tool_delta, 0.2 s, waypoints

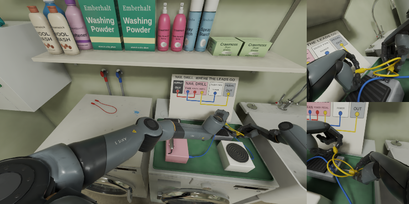R 519 603 382, -54 84 6, 20 6 98, 0, tips 22 40 124, 25 64 123, 6 44 75, -13 41 67. L 427 563 454, 40 88 24, -52 43 -74, 2, tips 17 -32 107, 25 -56 109, 6 -45 63, -14 -43 56. Base. Camera 628, 0 66 75, 100 0 0

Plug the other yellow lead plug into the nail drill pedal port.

R503500503500500500500t503517493i499487496m500500499r500500499 L498504507500500500498t501493497i500505496m500500500r500500500 B500500500
